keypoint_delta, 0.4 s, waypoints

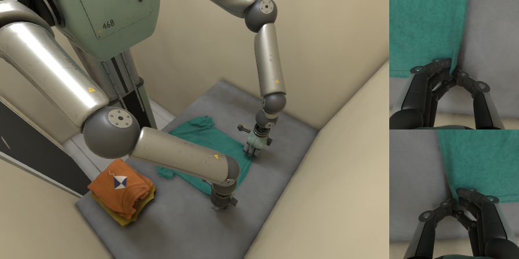R 90 764 181, 6 100 -1, 62 -3 78, 0, tips 0 -4 144, 23 13 144, 0 14 148, -23 -8 143. L 257 764 408, 2 100 -4, 63 2 77, 0, tips 0 4 144, 23 -12 144, 0 -12 148, -23 3 144. Base. Camera 785, -1 82 57, 100 2 0

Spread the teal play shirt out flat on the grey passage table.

R499464495511499498512498497t500513493i500500500m500485495r500500500 L508460499507499491506498491t500487493i500501500m500513495r500500500 B500500500
